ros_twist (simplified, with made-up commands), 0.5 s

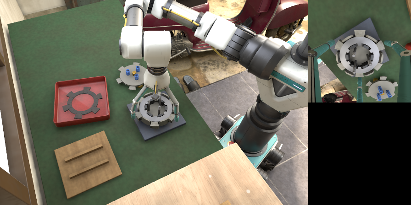R 439 -297 55, 0 0 -100, 19 -98 0, 162, tips 0 -88 200, 75 44 200, -75 44 200. Camera 817 47 787, -43 -40 -81, -70 72 2

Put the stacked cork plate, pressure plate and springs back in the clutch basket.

twist: {linear: {x: -0.003, y: -0.008, z: 0.121}, angular: {x: 0.00, y: 0.00, z: -0.25}}
gripper: {position: 0.167}
thumb: {thumb_x: 0.000, thumb_y: -0.005, thumb_z: 0.000}
index: {index_x: 0.005, index_y: 0.002, index_z: 0.000}
middle: {middle_x: -0.005, middle_y: 0.002, middle_z: -0.002}
